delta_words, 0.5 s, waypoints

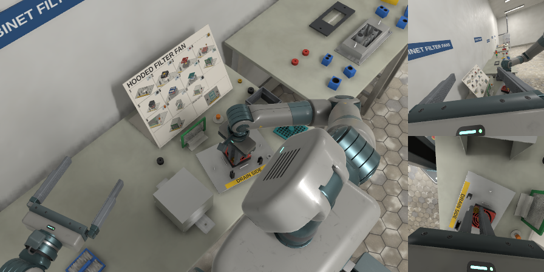R 100 1201 649, 0 100 0, -68 -1 73, 17. L -266 794 389, 38 7 92, 92 9 -39, 128. Camera 1273, -1 85 53, 100 1 0

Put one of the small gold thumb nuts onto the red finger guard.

R down 10 away 1 close 17 L tipaway 0
